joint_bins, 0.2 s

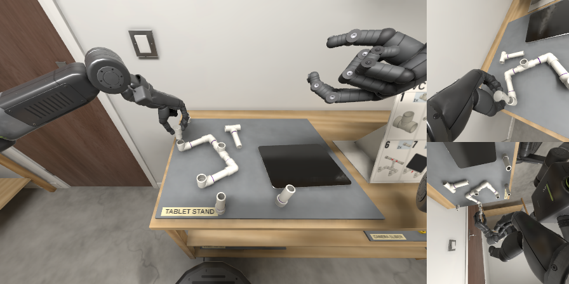R joints 83 48 -10 111 117 -96 -144, 421 -182 340, 60 80 2, -43 35 -83, 40, tips 15 20 124, 24 74 125, 7 75 125, -10 40 66, -21 40 59. L joints 108 47 -80 103 94 -67 12, 526 118 116, -2 -3 -100, -68 73 0, 19, tips 15 -29 124, 23 -63 125, 6 -64 126, -10 -43 56, -22 -42 51. Torso joints 177. Base. Head 0 35. Camera 168 -1 410, 71 0 -71, 0 -100 0

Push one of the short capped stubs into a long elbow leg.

128 128 128 128 128 128 128 105 128 128 128 128 128 128 128 128 128 128 128 128 128 128 128 126 129 127 129 126 130 128 10 128 128 128 128 128 128 128 128 128 128 128 128 128 128 128 128 128 128 128 128 128
